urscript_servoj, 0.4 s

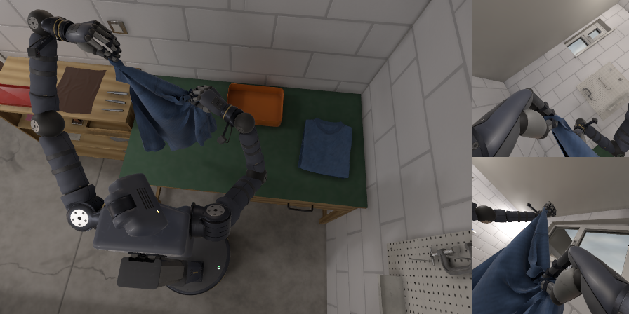R joints 49 26 -2 118 85 -64 -8, 498 -102 1452, 40 77 -50, 23 44 87, 0, tips 17 29 123, 21 44 123, 5 46 125, -13 47 121, -27 49 109. L joints 120 25 -65 42 -14 89 135, 479 94 1683, -20 -74 -64, 16 62 -77, 0, tips 16 -41 124, 22 -52 126, 4 -47 125, -13 -47 121, -27 -49 110. Torso joints 850. Base. Camera -73 -303 2361, 36 2 -93, 7 -100 0
servoj([0.8627, 0.4591, -0.0380, 2.0622, 1.4896, -1.1096, -0.1396]) # right
rq_move(254) # right
set_thumb([0.017, 0.029, 0.123]) # right
set_index([0.021, 0.044, 0.123]) # right
set_middle([0.005, 0.046, 0.125]) # right
set_ring([-0.013, 0.047, 0.121]) # right
set_little([-0.027, 0.049, 0.109]) # right
servoj([2.0916, 0.4438, -1.1345, 0.7263, -0.2515, 1.5571, 2.3631]) # left
rq_move(255) # left
set_thumb([0.016, -0.041, 0.124]) # left
set_index([0.022, -0.052, 0.126]) # left
set_middle([0.004, -0.047, 0.125]) # left
set_ring([-0.013, -0.047, 0.121]) # left
set_little([-0.027, -0.049, 0.110]) # left
set_torso([0.850])
set_base([0.000, 0.000, 0.0000])

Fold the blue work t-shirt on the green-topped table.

servoj([0.8782, 0.4688, -0.0585, 2.0638, 1.4800, -1.1273, -0.1198]) # right
rq_move(246) # right
set_thumb([0.016, 0.027, 0.122]) # right
set_index([0.021, 0.068, 0.126]) # right
set_middle([0.004, 0.072, 0.126]) # right
set_ring([-0.014, 0.072, 0.124]) # right
set_little([-0.030, 0.073, 0.112]) # right
set_thumb([0.022, -0.083, 0.097]) # left
set_index([0.018, -0.023, 0.111]) # left
set_middle([0.006, -0.034, 0.117]) # left
set_base([0.000, 0.000, -0.0003])
